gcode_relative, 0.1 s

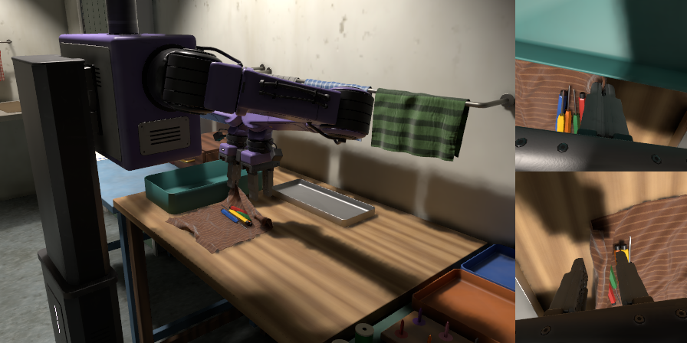R 366 -58 98, 0 0 -100, -100 0 0, 36. L 401 124 67, -15 1 -99, 99 -5 -15, 3. Base. Camera -330 -939 536, 58 75 -32, 79 -62 -1

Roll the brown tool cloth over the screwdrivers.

T2 G91 G1 X3.8 Y-1.0 Z-2.4 A0.5 B1.7 C-0.5 S4.2
